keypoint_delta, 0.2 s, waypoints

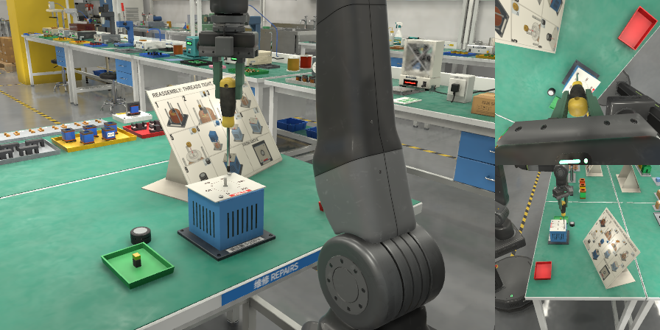R -37 173 963, -1 100 0, 98 1 -22, 31. Base. Camera 469, 0 32 95, 100 -1 0

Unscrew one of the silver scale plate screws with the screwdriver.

R500505501512501476491500524 B500500500
